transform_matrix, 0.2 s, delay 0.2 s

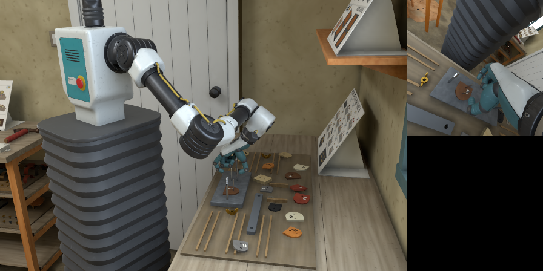R 252 -343 899, 0 0 -100, -51 86 0, 33, tips 15 13 110, 15 80 111, 6 44 74, -10 41 65, -22 39 59. Base. Camera -734 -1177 1486, 68 66 -32, 69 -72 -4
matrix: -0.862 -0.508 -0.003 0.252 -0.508 0.862 -0.004 -0.343 0.004 -0.002 -1.000 0.899; gripper: 0.033; thumb: 0.015 0.013 0.110; index: 0.015 0.080 0.111; middle: 0.006 0.044 0.074; ring: -0.010 0.041 0.065; little: -0.022 0.039 0.059
base: 0.000 0.000 0.000

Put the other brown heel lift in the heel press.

matrix: -0.862 -0.507 0.001 0.249 -0.507 0.862 -0.001 -0.344 0.000 -0.002 -1.000 0.899; thumb: 0.016 0.014 0.110; ring: -0.010 0.040 0.066; little: -0.021 0.039 0.059
base: 0.013 0.007 0.000
